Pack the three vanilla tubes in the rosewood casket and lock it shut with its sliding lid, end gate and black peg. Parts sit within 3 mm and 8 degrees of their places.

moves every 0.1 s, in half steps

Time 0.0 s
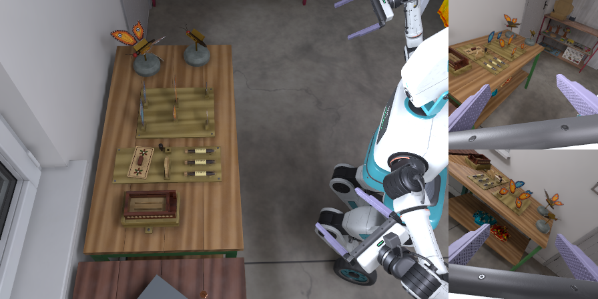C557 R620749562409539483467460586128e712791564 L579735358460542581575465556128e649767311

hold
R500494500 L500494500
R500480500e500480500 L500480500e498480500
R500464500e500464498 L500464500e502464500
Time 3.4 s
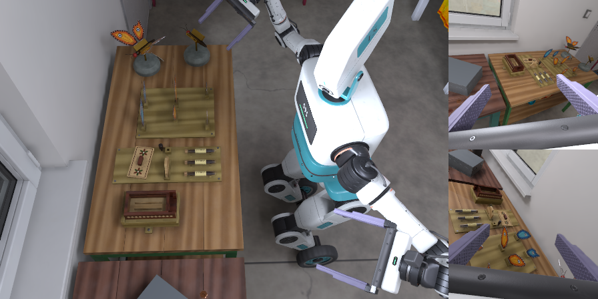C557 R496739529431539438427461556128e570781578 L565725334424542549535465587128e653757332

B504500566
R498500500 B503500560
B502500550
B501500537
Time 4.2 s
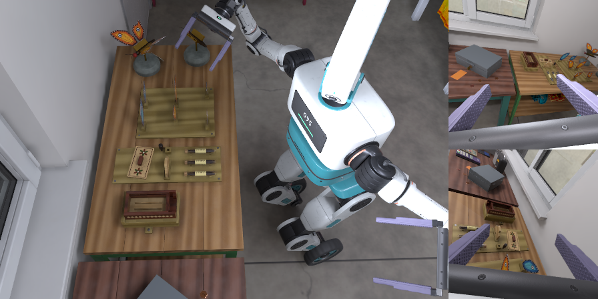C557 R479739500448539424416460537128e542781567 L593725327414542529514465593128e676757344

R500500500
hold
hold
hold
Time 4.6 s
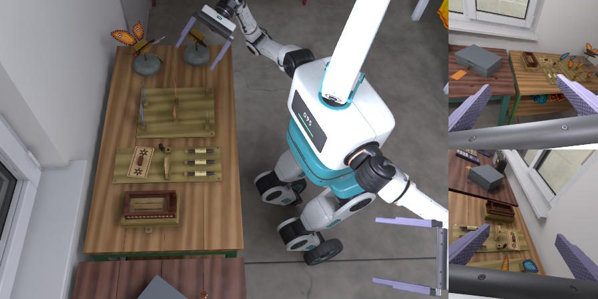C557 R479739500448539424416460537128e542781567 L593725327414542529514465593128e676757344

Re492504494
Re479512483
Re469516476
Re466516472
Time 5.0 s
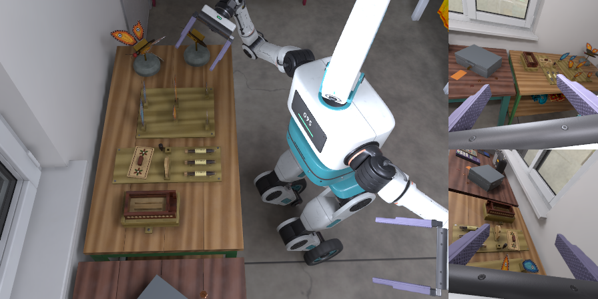C557 R479739500448538424416460537128e538783564 L593725327414542529514465593128e676757344

Re464516468
Re464514466
Re472510474
hold
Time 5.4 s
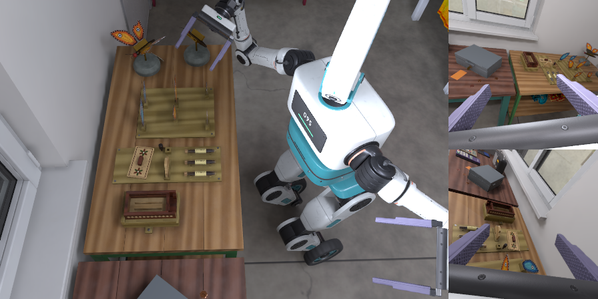C557 R479739500448538424416460537128e531786557 L593725327414542529514465593128e676757344

hold
hold
hold
R498502500500502500460 L484502503500500500460
R494504498500504498460e511498509 L462506506498500500460
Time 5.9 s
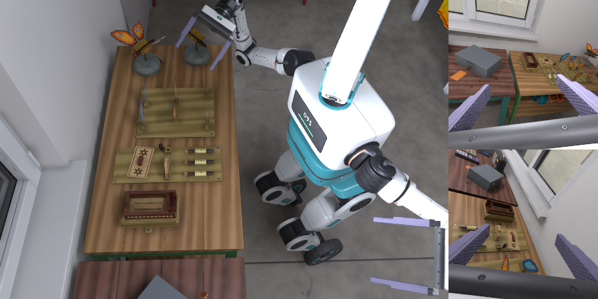C557 R478739500447539424416461538128e531786557 L590725327414542529514465593128e676756344

R486508493498508496460e517498513 L433512510496498498460
R483512489498512496500e517500511 L411518514496498498500
R475516484496516494460 L399520518494498498460
R469518482497522492469 L394522521494498500460
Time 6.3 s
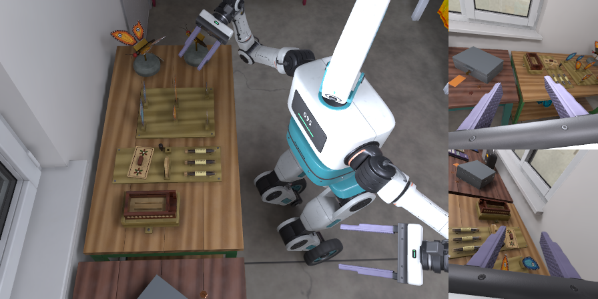C557 R474742497442540429419465547058e534786559 L571729330415545526512468594071e673754340

R465522480497524490500 L396526525494496500460
R465522480497524492500 L398528528494496500478
R463524480495526492500 L400528532494498500500e458484461
R461524478495526490500 L400530536494498500500e451482457
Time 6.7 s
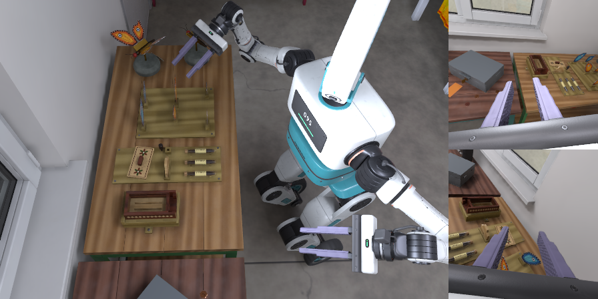C557 R466748493432543440427473563057e535785560 L549735337415547523510472596038e666750332

R461524478497526490500 L403534540494496498500
R463524480497526490500 L407538544492496497500
R463522478495526490500 L411540550492496499500
R463522478495526490500 L413542553494496500500
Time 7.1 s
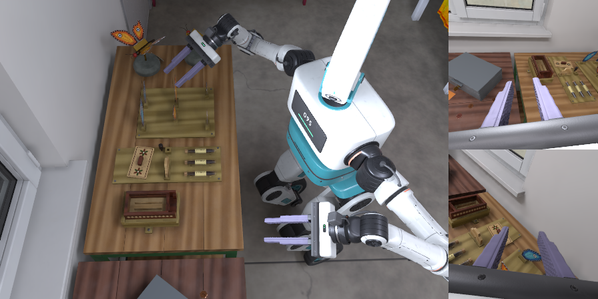C557 R457753488425547453439480577057e533778563 L529743347415550518507477597038e653745323

R463524478497526490500 L418544557494498500500
R461524478497524490500 L422546561494498500500
R461524480495526490500 L428550566492496497500
R461524480495526490500 L433552570492496497500
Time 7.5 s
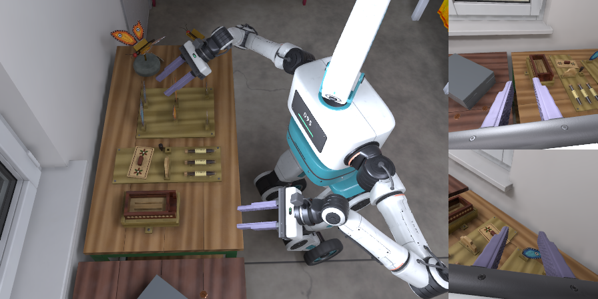C557 R449758483421552467455487588057e525769562 L512754361416553514505483598038e632745315

R461524480497524490500 L439554574494496498500
R463524478497524490500 L447556577494498500500e382510497
R463524478497526490500 L453556579492498499500e385510505
R463524478497526492500 L459556582492498499500
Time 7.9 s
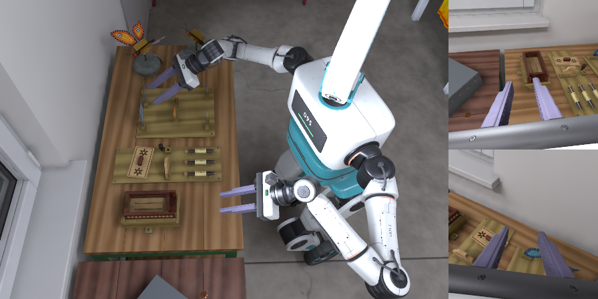C557 R441763478421558481471492595057e513772548 L501766378417554509503488599038e605748314

R463524478497526492500e461500443 L463558584494496498500
R463524478495526490500e465486454 L469560584494496498500
R463524478495526490500e467480454 L474560587494498498500
R463524478497524490500e469478454 L480562587494498498500
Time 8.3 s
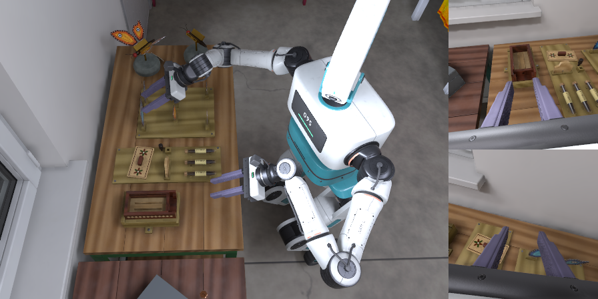C557 R433769473423563495490497599057e505770536 L494780397418557505501492600038e579754322

R463522478497524490500e471476452 L486560589494498500500
R463524480497526490500e475476454 L490560590494498500500
R467526480497522492500e480476461 L494560590494498498500
R473528482496518494500e486482469 L496562590
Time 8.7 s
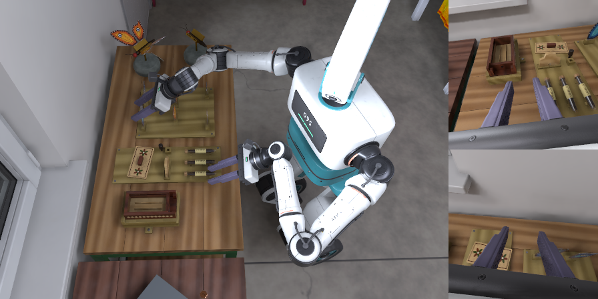C557 R425774469428569507508499600057e500765526 L492793416418558501499497600038e559761339

R481528489496514496500e491484483 L500558588496500498500e440526588
R486526493498508498500e494486496 L505558582494500498500e445500585
R494522498498504498500e500490504 L506554565e456478567
R498520498e502494506 L503550542498500500500e469472548
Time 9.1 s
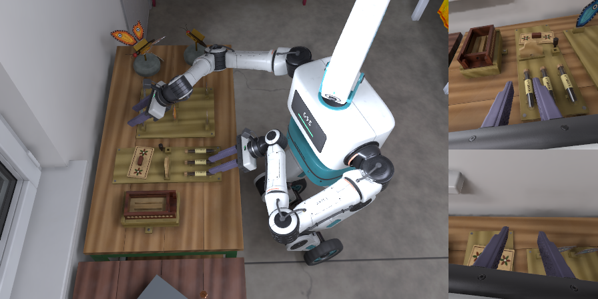C557 R423779468430571510514500599057e498762524 L493805432419558498498500600038e547762357

R498514498500500500500e502494506 L503542520e484484527
R500508500e500492506 L502532506500500498500e495494510
L500518500e498494504
R500500498 Le500498498
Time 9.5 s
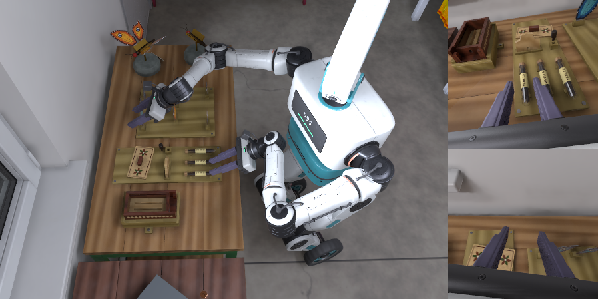C557 R423781467430571510514500599057e498760525 L493811433419558498498500600038e545760361

hold
hold
L500512500e496488504
L502526500e494482508
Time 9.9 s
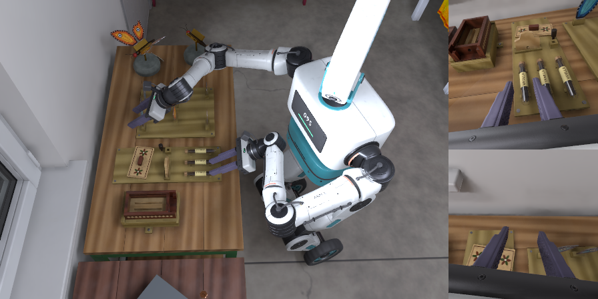C557 R422781467430571510514500599057e498760525 L493813433419559498498500600038e544759361

L502536498e498498506
L500540498e500512504
L500536498e502518502
L500524500
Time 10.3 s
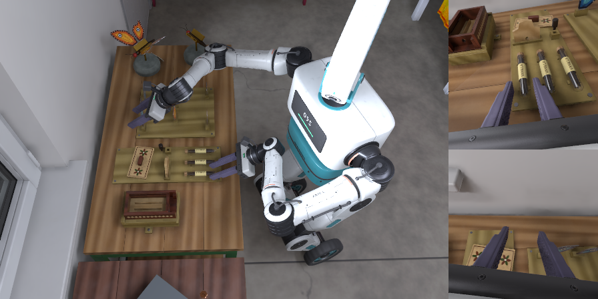C557 R422781467430571510514500599057e498761525 L493820433419559498498500600038e544760362

L500512500
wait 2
L500498500500500500477
hold
L500500500
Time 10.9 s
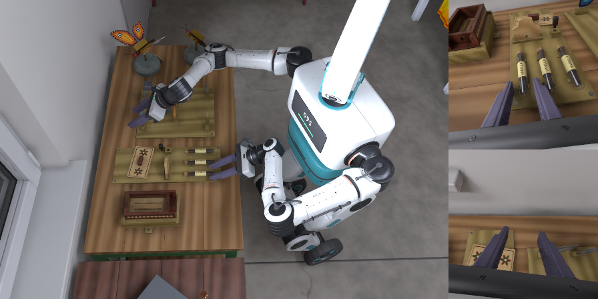C557 R422781467430571510514500599057e498760525 L493821433419559498498500600038e544761362

hold
hold
hold
L500498500500500500497
L500486500
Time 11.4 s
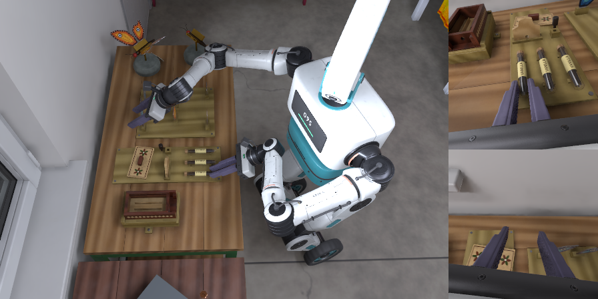C557 R422781467430571510514500599057e498760525 L493821433419559498498500600018e544761362

L500468500
L500440498
L496418496e499452486
L483414487e503446478
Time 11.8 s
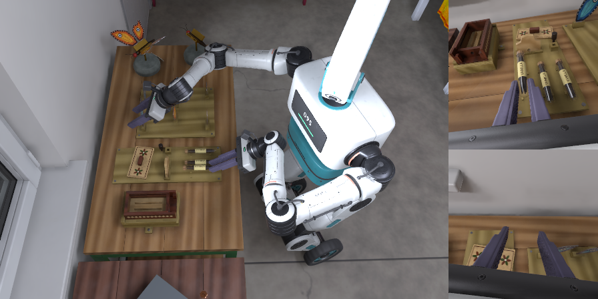C557 R422781467430571510514500599057e498760525 L492807433419559498498500600018e544755360

L468426474500500498500e510446471
L447452457
R500500500 L429476443500500498500
L422490437500500496500
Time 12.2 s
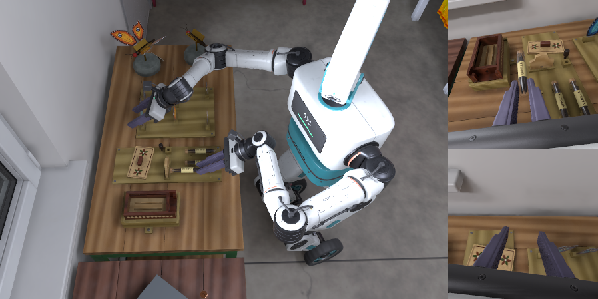C557 R422781467430571510514500599057e498761525 L480798422420561498498500600018e548747352

L420496435
L420498435500500498500e520494469
L422498435500500498500e515488479
L422498435500500498500
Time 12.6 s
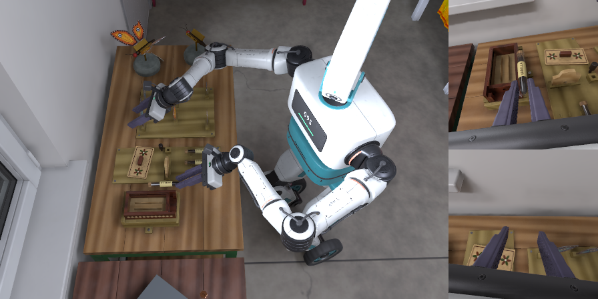C557 R423781467430571510514500599057e498760525 L463797408422562498498500600018e552745345

L424500437500500498500
L431502444500500498500
L445506454
L466512474
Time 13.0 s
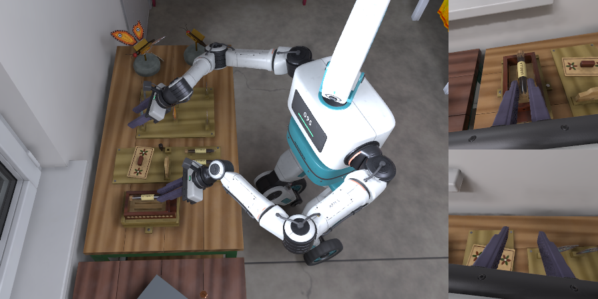C557 R422781467430571510514500599057e498760525 L450798398423564498498500600018e553746344

L485518489500500500500
hold
L500504498
hold
hold
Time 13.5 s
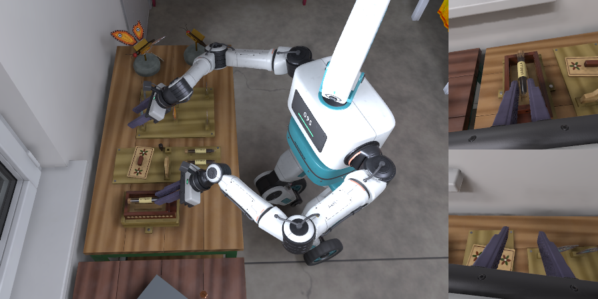C557 R422781467430571510514500599057e498760525 L448800396423564498498500600018e553747345

L500512500
L500526500
L500534502500498500500e498512504
L500532500
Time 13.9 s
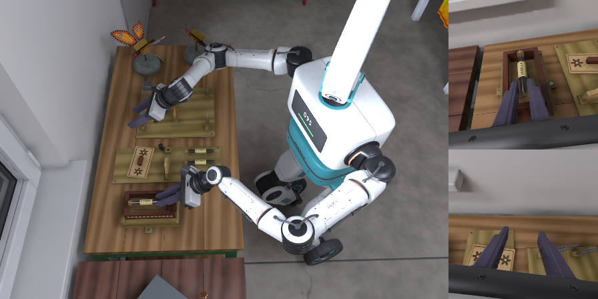C557 R422781467430571510514500599057e498760525 L448805396423564498497500600018e552749345

L500530500
L502524500
L500514502
L500504500
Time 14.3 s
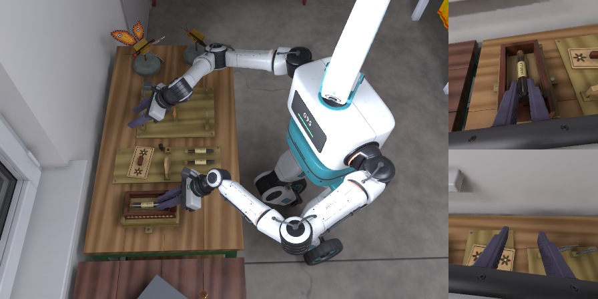C557 R422781467430571510514500599057e498761525 L448810396423564498497500600018e552752346

hold
hold
L500500500500500500506
hold
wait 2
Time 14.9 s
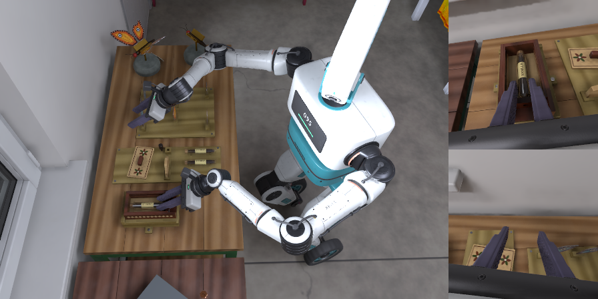C557 R422781467430571510514500599057e498761525 L448810396423564498497500600024e552752346

L500498500
L500482500
L500464502500500500514
L504444506
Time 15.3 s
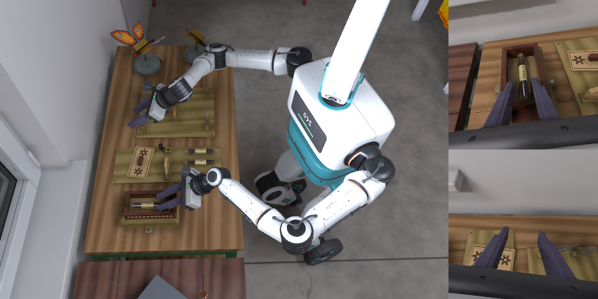C557 R422781467430571510514500599057e498761525 L448807396423564498497500600034e552750345

Re500498500 L513434513e502460498
L534454536498500502500e498468504
L554482560
L567504574500500502500
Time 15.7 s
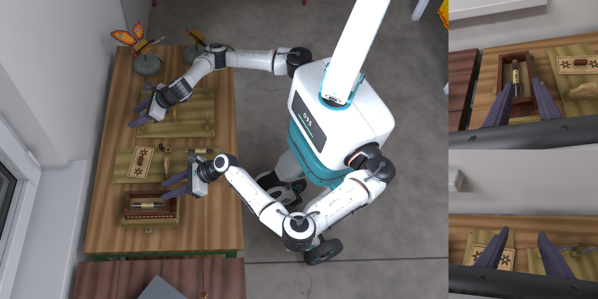C557 R423781467430571510514500599057e498761525 L453797402422563497497500600038e552745346

L571508581
L573512583500500504500
L573512583e476508539
L575512583500502502500e471504548
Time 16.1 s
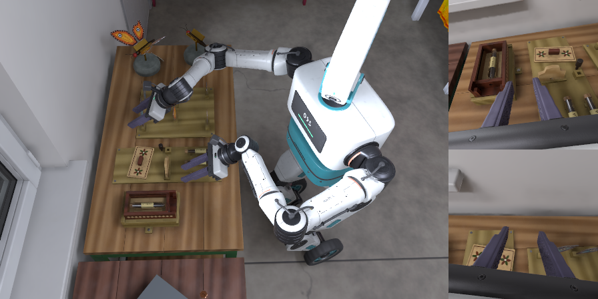C557 R422781467430571510514500599057e498760525 L469799419421561497497500600038e547747353

L575512583500502502500e472510556
L575514583500500502500e470514566
Re500500500 L571516579500500502500
L558530564500500502500
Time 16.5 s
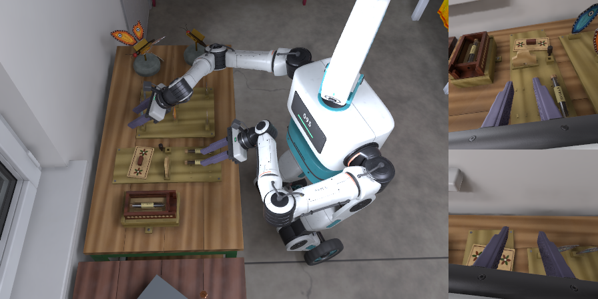C557 R422781467430571510514500599057e498761525 L487802439420560498498500600038e541749367

L541544547e486524555
L522548525e492510536
L507534510e495496518
L502516502
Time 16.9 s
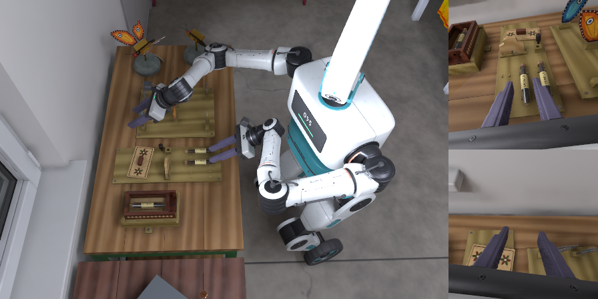C557 R422781467430571510514500599057e498761525 L493810446419559498497500600038e539752375

hold
hold
L500502500
L500504500
